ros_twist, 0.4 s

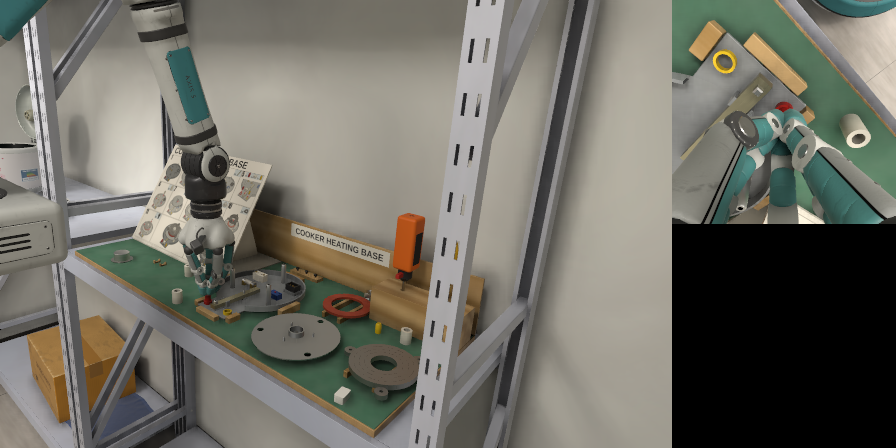R 455 1 62, 0 0 -100, 17 98 0, 3, tips 0 -10 149, 8 -3 151, 5 8 151, -7 7 152, -10 -4 149. Base. Camera -56 -703 451, 77 58 -28, 62 -78 6

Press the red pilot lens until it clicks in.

twist: {linear: {x: 0.001, y: 0.001, z: -0.017}, angular: {x: 0.00, y: 0.00, z: 0.00}}
gripper: {position: 0.000}
thumb: {thumb_x: 0.000, thumb_y: -0.003, thumb_z: -0.001}
index: {index_x: 0.003, index_y: 0.002, index_z: 0.001}
middle: {middle_x: -0.004, middle_y: 0.000, middle_z: -0.002}
ring: {ring_x: 0.000, ring_y: 0.000, ring_z: 0.000}
little: {little_x: -0.006, little_y: 0.000, little_z: 0.000}
cmd_vel: {linear: {x: 0.000, y: 0.000}, angular: {z: 0.000}}
